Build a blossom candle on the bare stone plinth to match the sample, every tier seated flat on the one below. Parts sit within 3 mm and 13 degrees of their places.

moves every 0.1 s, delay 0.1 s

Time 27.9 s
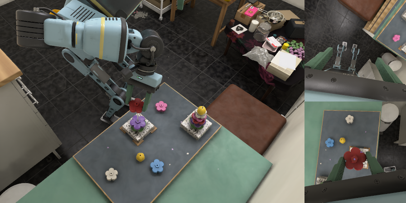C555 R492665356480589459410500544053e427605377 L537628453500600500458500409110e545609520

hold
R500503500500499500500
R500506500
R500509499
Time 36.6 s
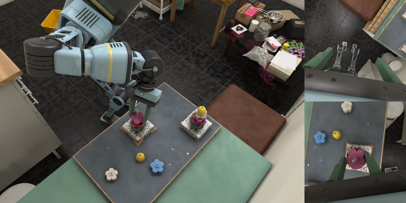C555 R493685356480589459410499543047e429620366 L537628453500600500458500409110e545609520

hold
R500502500500500500500
hold
hold
R500501500500500500515
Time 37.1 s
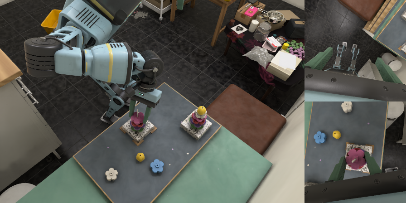C555 R493685356480589459410500543047e429620366 L537628453500600500458500409110e545609520

R500500500
hold
R500498500
R499493499
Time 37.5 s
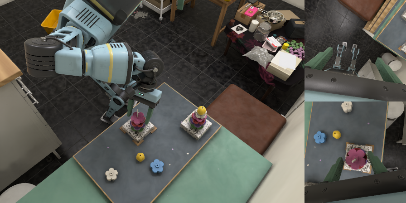C555 R493686356480589458410500543062e429620366 L537628453500600500458500409110e545609520

R497488494
R491489480500498500500
R484495466500496500500
R479501457500495500500e470530491
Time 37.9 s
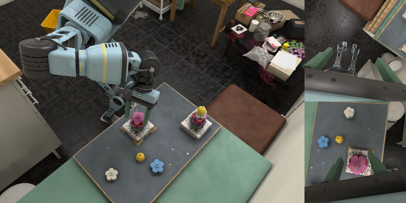C555 R490681350481589458409500541062e426621366 L537628453500600500458500409110e545609520

R478504454500494500500
R477506453500493500500
R478507453499492500494
R478510454499492500500
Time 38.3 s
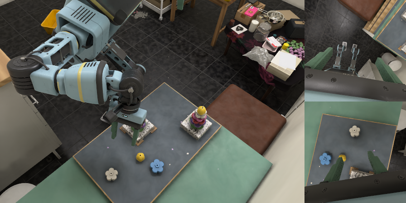C555 R481683331486589458405500532062e413634363 L537628453500600500458500409110e545609520

R478514455499493501500
R482522462499494501500
R487527471499495500500
R492525483499497500500
